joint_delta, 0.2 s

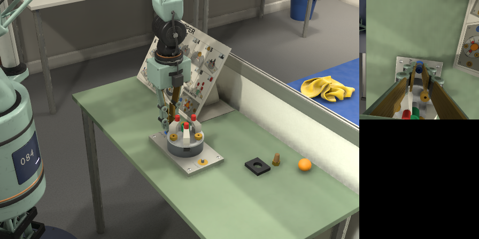R joints -37 44 133 -2 3 -100, 469 331 815, 0 0 -100, 64 77 0, 16. Torso joints 157. Base. Camera 865 -923 1693, -23 80 -55, 96 28 1

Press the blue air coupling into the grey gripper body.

R500500500498500502510 B500500500
